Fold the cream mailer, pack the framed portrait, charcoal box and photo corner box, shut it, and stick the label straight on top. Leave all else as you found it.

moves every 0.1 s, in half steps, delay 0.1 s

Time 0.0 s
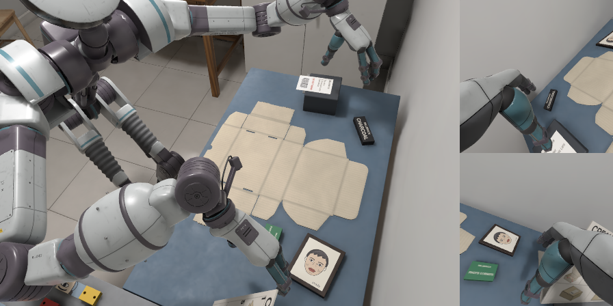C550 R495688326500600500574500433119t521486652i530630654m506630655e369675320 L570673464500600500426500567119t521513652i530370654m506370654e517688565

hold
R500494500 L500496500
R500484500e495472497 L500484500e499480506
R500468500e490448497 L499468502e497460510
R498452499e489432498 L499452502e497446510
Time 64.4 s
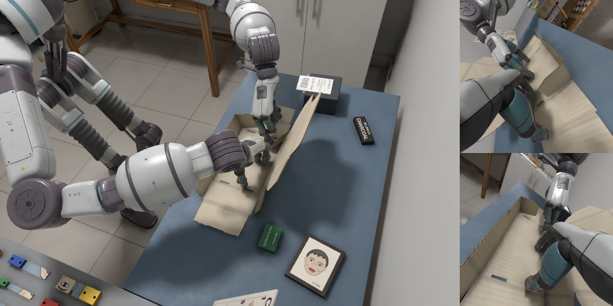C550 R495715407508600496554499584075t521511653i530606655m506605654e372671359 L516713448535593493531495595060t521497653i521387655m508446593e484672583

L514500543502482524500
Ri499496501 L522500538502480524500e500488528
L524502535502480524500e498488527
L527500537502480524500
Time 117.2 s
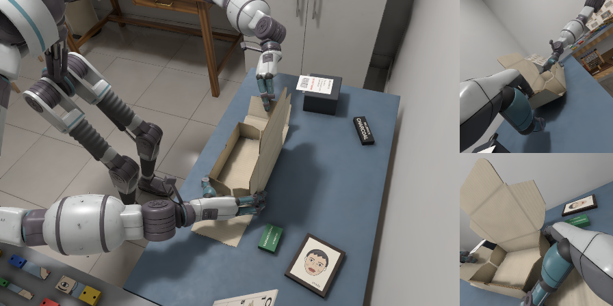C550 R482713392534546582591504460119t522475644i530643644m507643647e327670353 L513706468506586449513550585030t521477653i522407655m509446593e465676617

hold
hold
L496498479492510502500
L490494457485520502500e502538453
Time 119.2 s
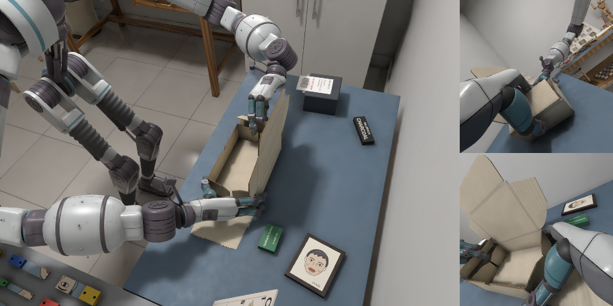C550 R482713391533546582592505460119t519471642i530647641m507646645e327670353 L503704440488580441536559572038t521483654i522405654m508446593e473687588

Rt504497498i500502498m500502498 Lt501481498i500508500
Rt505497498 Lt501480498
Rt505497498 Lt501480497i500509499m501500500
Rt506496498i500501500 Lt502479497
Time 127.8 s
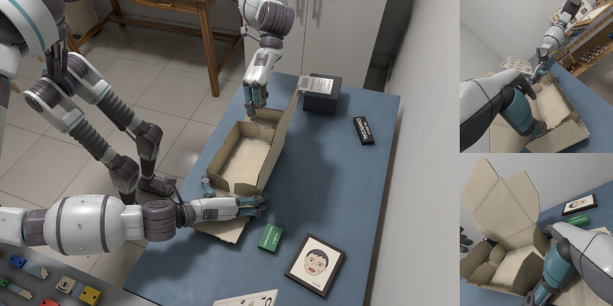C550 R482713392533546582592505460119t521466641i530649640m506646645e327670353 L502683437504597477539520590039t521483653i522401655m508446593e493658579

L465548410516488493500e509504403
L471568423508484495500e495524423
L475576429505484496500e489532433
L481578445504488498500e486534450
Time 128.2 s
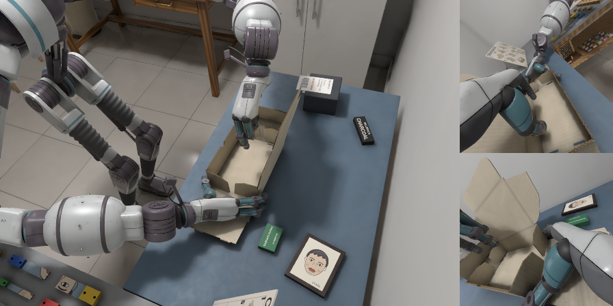C550 R482713391533546582592505460119t521466641i530649640m506646645e327670353 L495692419509599492533504594039t521483653i522401655m508446593e496657558

L486576464e485534470
L495566485498498499500
L498562496
L499548502
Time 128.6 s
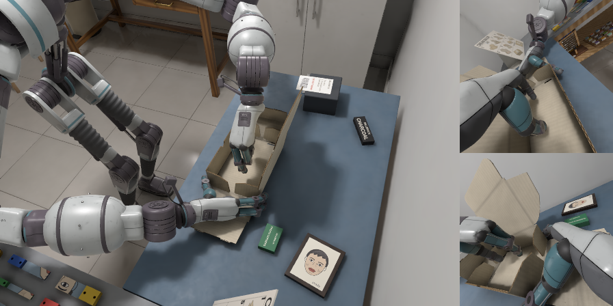C550 R482713391533546582592505460119t521466641i530649640m506646645e327670353 L493707411511599495528502596039t521483653i522401655m508446593e493663550

L500532500
L500520500
Rm500503498 L500518500
Rm500499500 L500512500
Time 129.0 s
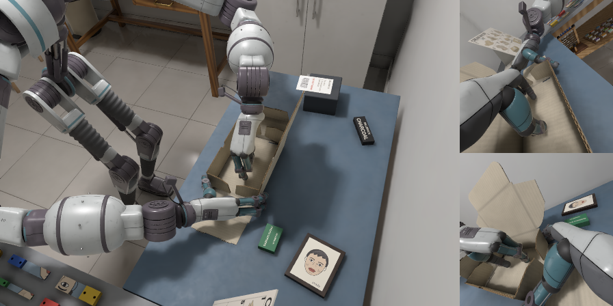C550 R482713392533546582592505460119t521466641i530649640m506646645e327670353 L493714411511599494527502596039t521483653i522401655m508446593e491667551

hold
Rm500498501
hold
hold
Rm500503498 L502508501
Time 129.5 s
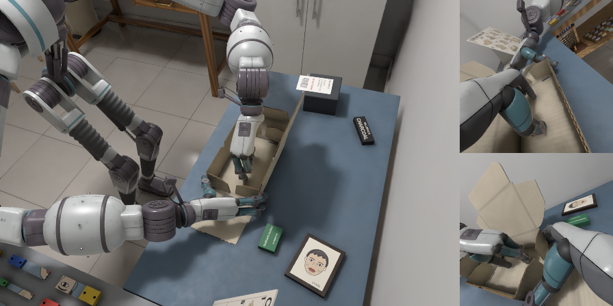C550 R482713392533546582592505460119t521466641i530649640m506646644e327670353 L492715411511599495527502596039t521483653i522401655m508446593e491667551

Rm500501500 L502512501
Rm500499501 L500518500
L500524500t501501501
L502528501
L502532501
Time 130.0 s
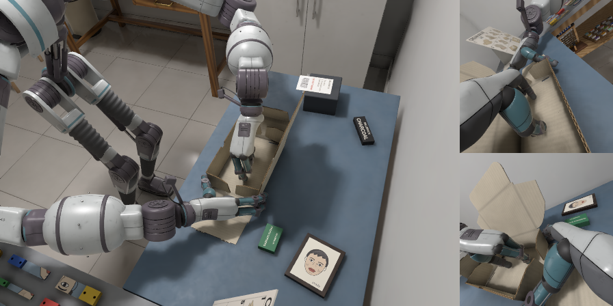C550 R482713392533546582592505460119t521466641i530649640m506646645e327670353 L492715411512599495527502596040t521484653i522401655m508446593e491667550

L503534502
Li500499500
L503534502
Lt502499500
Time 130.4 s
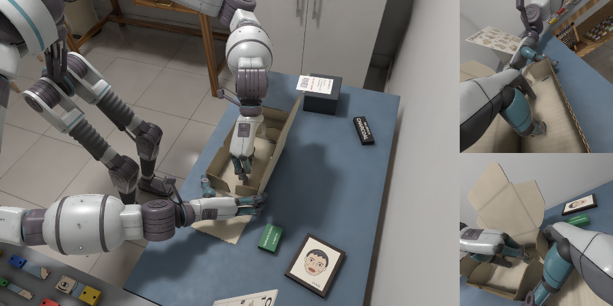C550 R482713392533546582592505460119t521466641i530649640m506646645e327670353 L492716411512599496527501596040t520484653i521402654m508446593e491667550

Lt503499500
hold
R500502488499500497500 L503536502i500498500
R496504472497498494500t501501500 L503538502
R495508462496494491500t501504501i500497501m500498500
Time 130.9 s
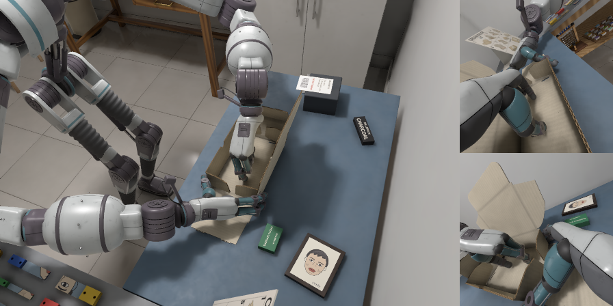C550 R482713391534546582592504460119t521466641i530649640m506646645e327670354 L492716411512599495527501596040t520484653i521401654m508446593e491667550

R498510460496490491500t500507503i500495502m500498500 Li500498501
R502510466498490492500t500509505i500493504m500497501 Lt504498501
R503506479499494495500t500499500i500501500m500502499 Lt504498501
Rt500497499i500505498m500502500 Lt504498501
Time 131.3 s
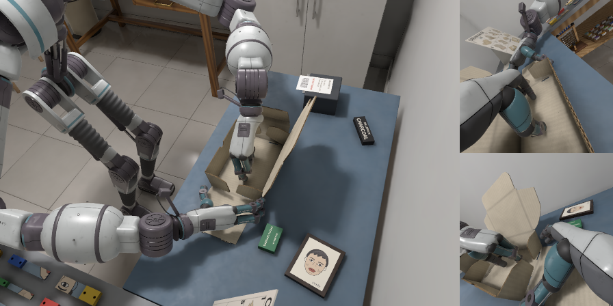C550 R480714384532547582594497465119t521473644i530644643m506644645e326676357 L492716411512599495528502596040t520484653i521402655m508446593e491667550

Rt500501500i500502499m500501500
Rt500499499i500499502m500501500
R504506493500498500500i500498502 Lt505498501
R505508484499494497500
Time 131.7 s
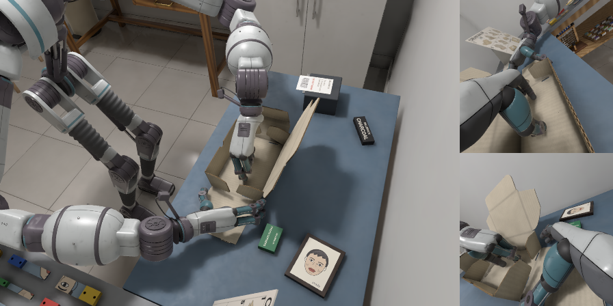C550 R480714384532546583594496466119t521473644i530647642m506645645e326677357 L492715411512599495528501596040t520484653i521401655m508446593e491667550

R505508480499492497500
hold
R504504493 Li500497500
R504504498500500500500 Lt505498500
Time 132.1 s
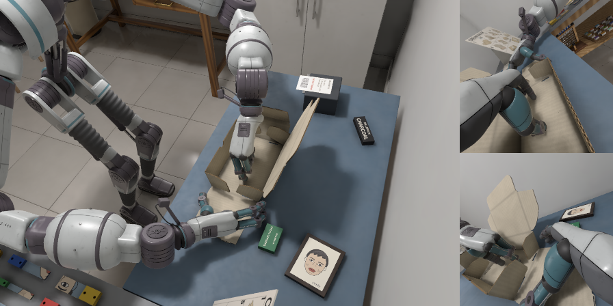C550 R480715381529546584595494470119t521471642i530646643m506646645e328679359 L492715411512599495528501596039t521484653i521402655m508446593e491667550

hold
R505504499
R516508512498498499500
R528510528499498497500
R530510536 Lt506498501
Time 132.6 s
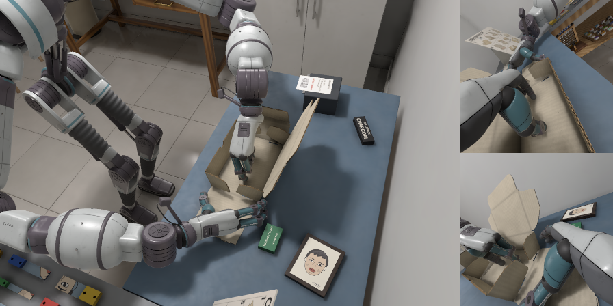C550 R482715383529547583595493471119t521471642i530646643m506646645e329679359 L492716411512599495528501596040t521484653i521401655m508446593e491667550

R521508536500502500500
R504506528
R490504522500504500500 Li500497500
R483504518500504500500
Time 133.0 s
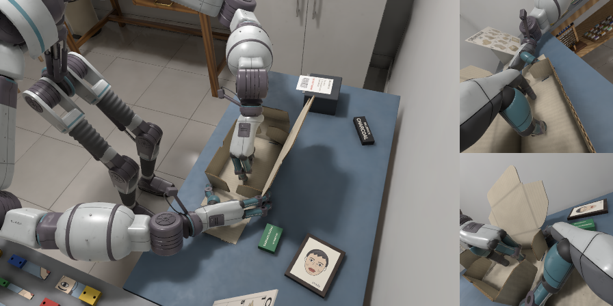C550 R484716390530547583595493470119t521471642i529646643m506646645e331681360 L492715411512599495528501596040t521483653i522401655m508446593e491667550

R484504516500504500500
R492506514500508500500i501498501e481486493 Lt506497500
R500506512500510500500i501497502
R503504511500512500500i501494504 Lt505497500
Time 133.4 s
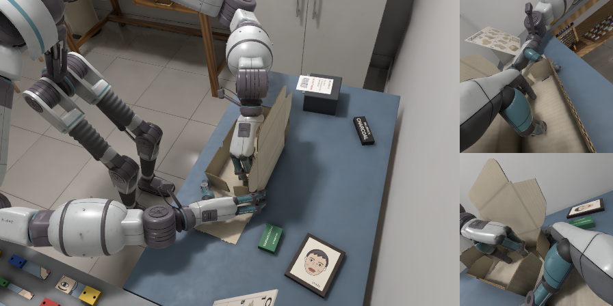C550 R481716393535547581593492465119t521471642i529650641m506646645e326679359 L492716411512599495528501596040t521484653i522401654m508446593e491667549

R503504511502512501500i501493504
R505500508503506506500i501491505
R507494504505502512500i501490505 Lt504497501
R509490501505500515500i501489506
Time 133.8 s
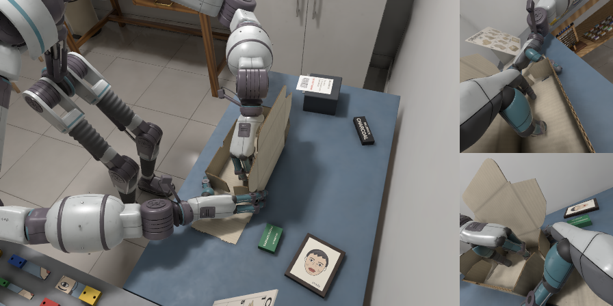C550 R482715394539546580591496458119t520470642i530650641m506646645e325675357 L492716411512599495528501596040t521484653i522401654m508446593e491667550

R510490499505498515500t502501501i501490505
R507494500505498512500i501491504
R506498501501498505500t502502501i502492503
Rt502502501 Lt504496500
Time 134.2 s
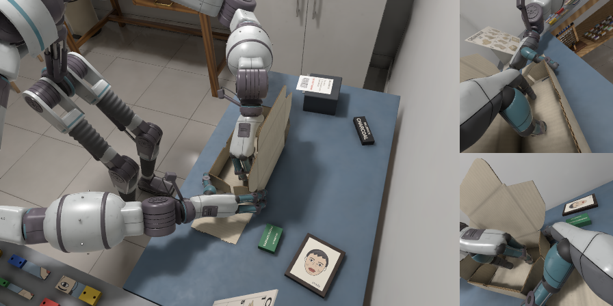C550 R483713393535546581591505458119t520469642i529644644m506646645e327669353 L492716411512599495528501596040t521484653i522401654m508446593e491667550

Rt502501500i501498501m500498501 Li499496501
Rt501500500i501502500m500494504
Ri501502499
Rt501501500i501500500m500500499
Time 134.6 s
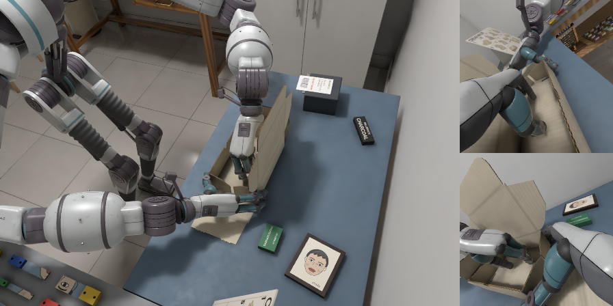C550 R483713394535546581591505458119t521470642i529646643m506644647e327669353 L492715411512599495528502596039t521483653i521401655m508446593e491667550

Rt501504502i500496502m500500499
Rt501508504i500493503m500498500 Lt504497501
Rt501510504i500491504m500495501
hold
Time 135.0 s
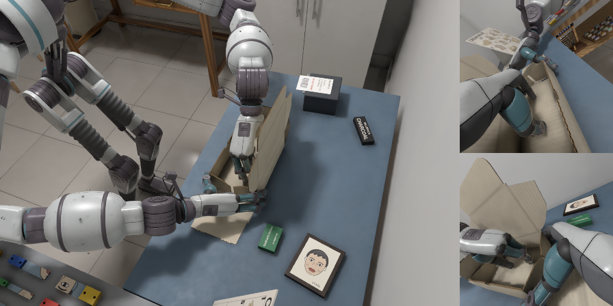C550 R483713394535547581591505459119t520473643i529645643m505644646e328669353 L492715411512599495528502596039t521483653i521401655m508446593e491667550

Li499496500
hold
Rt501506503 Li500496499
hold
hold
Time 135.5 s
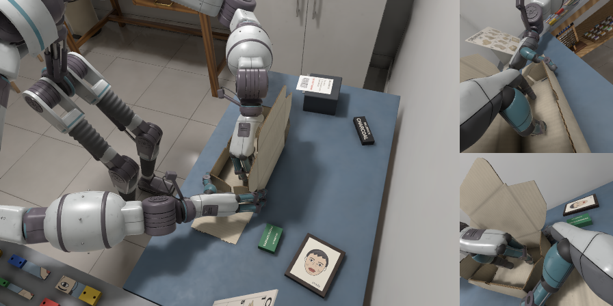C550 R483713394535547581591504458119t521474644i529644644m505643646e328669353 L492716411512599496528501596039t521483653i521401654m508446593e491667550

hold
L501506503t503497500i500499500
L499474506498500503500t501495500i500504501
R503504499 L504440514495502504500t500495500
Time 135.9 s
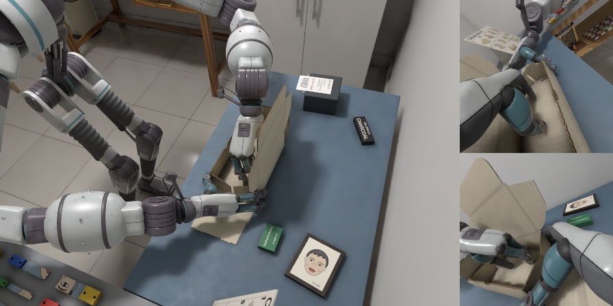C550 R483713394535546581591504459119t521474644i530643644m506643646e327669353 L492715412512599496528500596038t522481653i521400654m508446593e491667550

L508412526494506503500i500505500
L516408544492512502500t500496499i501505499
L522408557491516504500t501484497i502517497m500500497e515462558
L533422573487516506500t500501500i500501500m500499500e508470577
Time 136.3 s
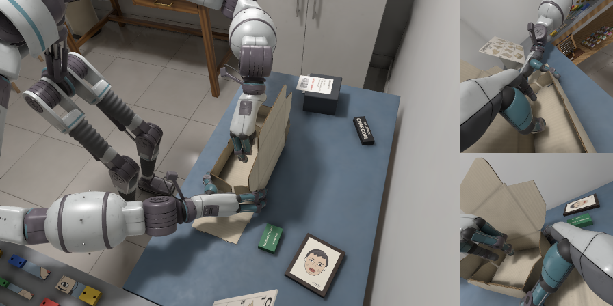C550 R483713394535547581591504459119t522474644i530643644m506643646e328669353 L494698418510599491533505594028t522475653i522407654m508446593e493662555

L538440585483512509500i499496501m500500501e498486594
L544470598479504511500t499508501
L547488605477500512500
Rt499505502i499493503m500496502 L551502609474496513500
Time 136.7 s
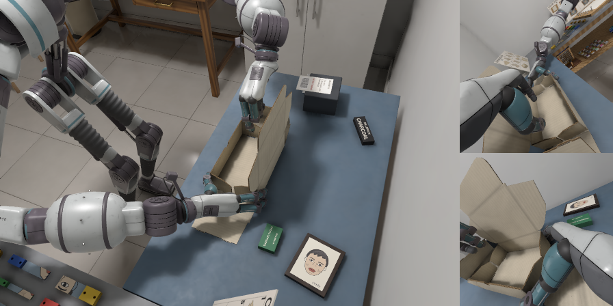C550 R483713394535547581591504459119t522474644i530643644m506643646e328669353 L502687435504597478538519591030t521477653i522407654m508446593e493659574

L550508608474496513500
L541516599475490511500e448520611
L533520585479486508500
L525526571482480508500
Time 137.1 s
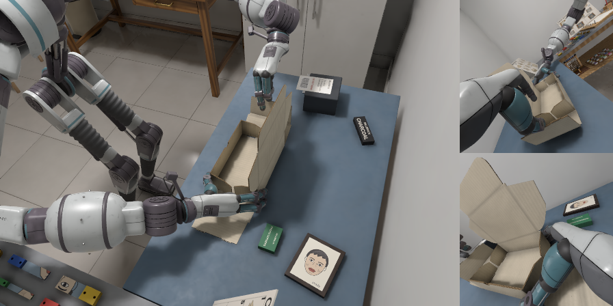C550 R483713394535547581591504459119t522474644i530643644m506642647e327669353 L511688455500592461532537587030t521477653i522407654m508446593e483664598

L521532559483478506500
L516536544486482504500
L510538529489488503500
L505540515492494502500
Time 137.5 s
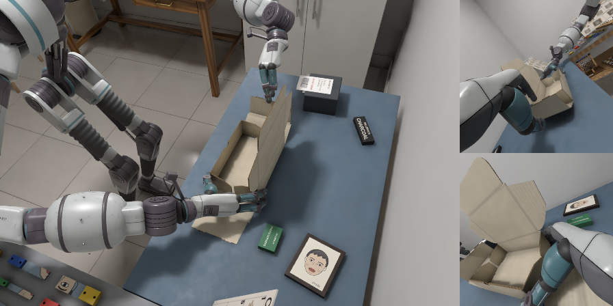C550 R483713394535547581591504459119t521474644i530643644m506642647e328669353 L515694466502587451519547586030t521477653i522407654m508446593e473668613

L501546505495498501500
L500546500495502501500e485524498
L499544497495502501500
L498528499
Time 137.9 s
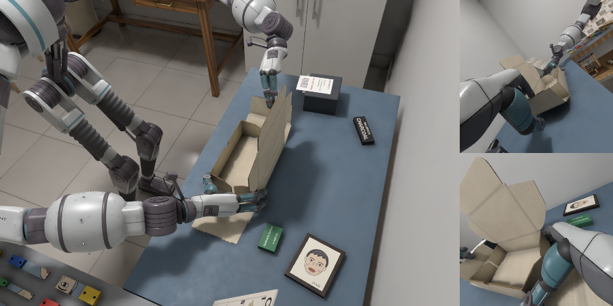C550 R483713394535547581591504459119t522474644i530643644m506642647e328669353 L515703467502585447518552584030t521477653i522407654m508446593e469672615

L500512500
hold
hold
hold
L500486500501500498500
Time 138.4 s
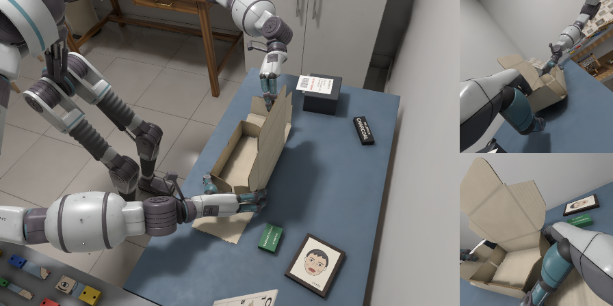C550 R483713394535547581591504459119t522474644i530643644m506642647e328669353 L515705467502584446518553583030t521477653i522407655m508446593e468675614

L499472502
L499462502501498498500
L498466503501498498500
L500464504501498498500
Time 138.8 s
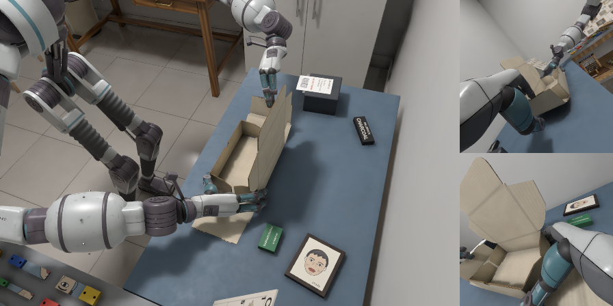C550 R483713394535547581591504459119t522474644i530643644m506642647e328669353 L515699467503585447518552584030t521477653i522407655m508446593e469672615

L502464508503498499500
L502464508503496499500
L504468509502496501500e508472514
L501480505e506480510
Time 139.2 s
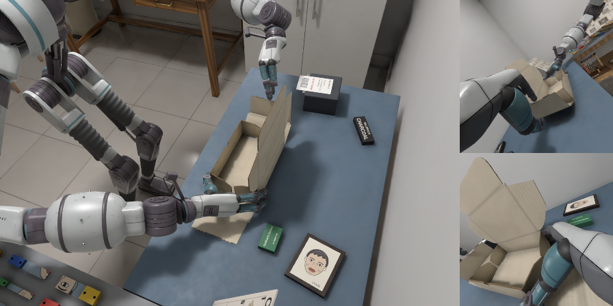C550 R483713394535547581591504459119t522474644i530643644m506642647e328669353 L515692469505586448516550585030t521477653i522407655m508446593e470668618

L502492501500498500500e502492504
hold
hold
hold
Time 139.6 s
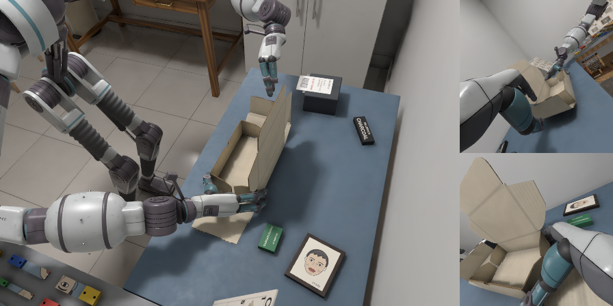C550 R483713394535547581591504459119t522474644i530643644m506642647e328669353 L515690469505586449515550585030t521477653i522407655m508446593e471665619

Rt499504501i498492503m500496501
L502502504
L507510516500498500500
L511520528
L511534525499498502500
L506546513497498501500
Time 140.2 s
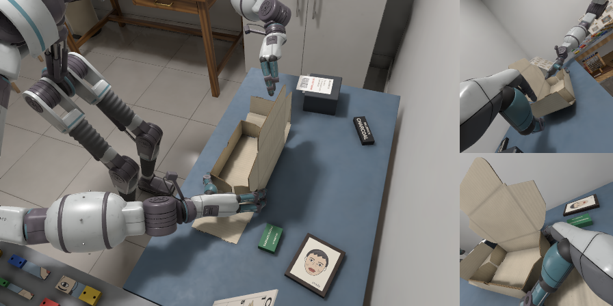C550 R483713394535547581591504459119t522475644i530642644m506642647e328669353 L516692472506586449514550585030t521477653i522407655m508446593e469666621

L500552500
L498550492498500499500
L492538474493506500500
L487522460490512501500e501538463
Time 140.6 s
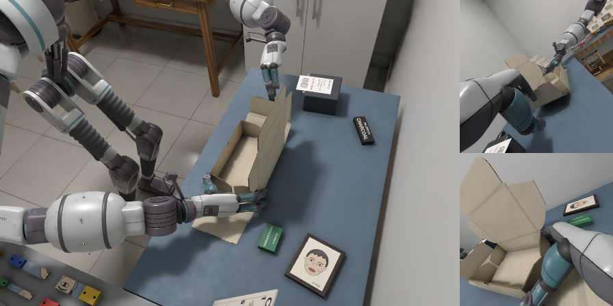C550 R483713394535547581591504459119t522475644i530642644m506642647e328669353 L517702473506585447514552585030t521477653i522407655m508446593e466671621

L483508450490518501500
L484494449491520499500
L483492446492522502500
L485490447492522502500
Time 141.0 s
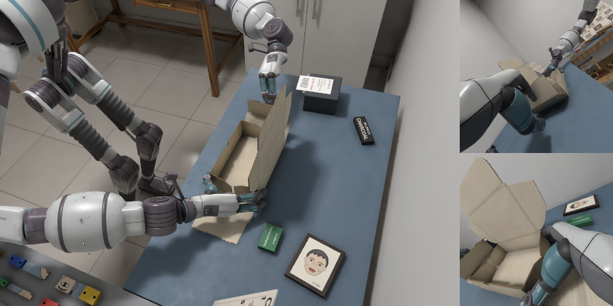C550 R483713394535547581591504459119t522475644i530642644m506642647e328669353 L514704464500581441522557579030t521477653i522407654m508446593e467678612

L485494447489524503500
Rt497503502i499494503m500497501 L485496447489524503500e516524430
Rt500501500i500498501m500499500 L481502445491520504500e515518435
Rt501500500i500500499m500501500 L481500445496514502500e516510445
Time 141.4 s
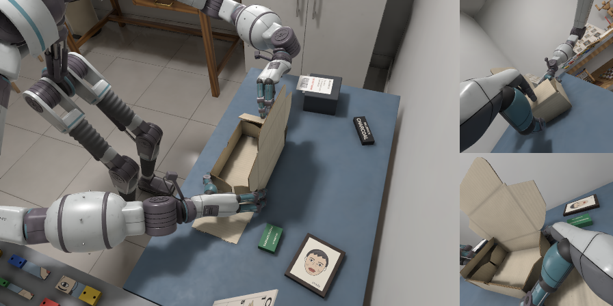C550 R483713394535547581591504459119t522474644i530643644m506642647e328669353 L510702453488576436533563570030t521477653i522407654m508446593e470685598

Rt500500499i500500499m500501499 L473502447508506498500
Rt498499499i499500499m500501499 L473496451516500493500
Rt499498499i499501500m500501499 L481498470513498494500
Rt496498499i500502499m500502498
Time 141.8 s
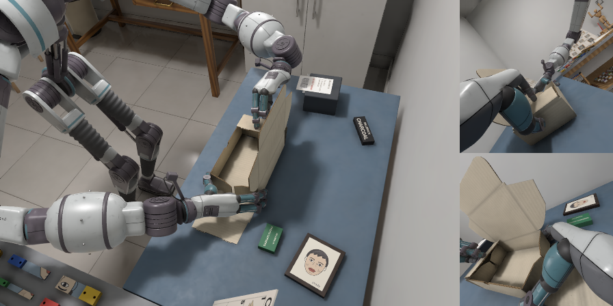C550 R483713394534547581591505459119t522473643i530644643m507644646e328669353 L505702442485578440538561570031t521478653i522407654m508446593e474684589

Rt497498499 L498502499
Rt498499499i500501499 Lt501499500
Rt501500499 Li500501500
Rt502500499 Lt501498501
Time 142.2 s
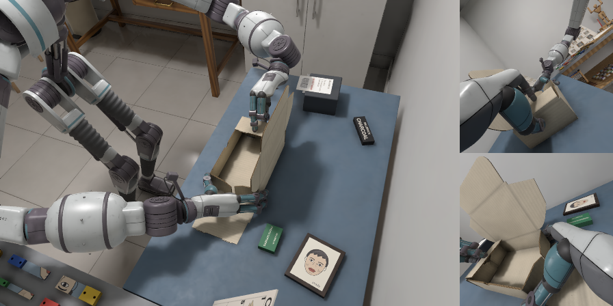C550 R483713394534547581591505459119t519471642i530647641m507646644e328669353 L504702441486580441538559571032t521478653i521406655m508446593e475683588

Li500502501
R499496502t502498498i500499500
R496494502t502496498 L498500499i500502500
Ri500498501
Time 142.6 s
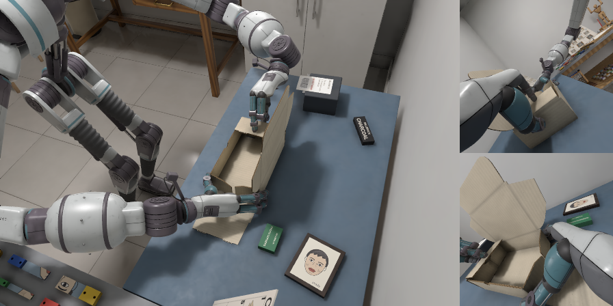C550 R483713394534547581591505459119t521474642i530647641m507646644e328669353 L504702441486580441538559571031t521477654i521406655m508446593e475683588

Lt501499499
Rt505498499
Rt506499499
Rt507500499 Lt501497500i500502500
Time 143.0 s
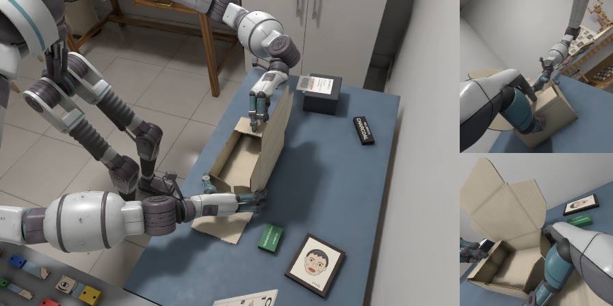C550 R483713394535547581591505459119t519470641i530646641m507646644e327669353 L504702441486580441538559571030t521477653i522407655m508446593e475683588

Ri500499501 L498502496509498496500
L496504491522496490500t500498500i500504499
Rt503497498i500498501 L494504487530494485500t500495499i501508498m500500498
L494506490532494484500i501507499m500500497e544442489
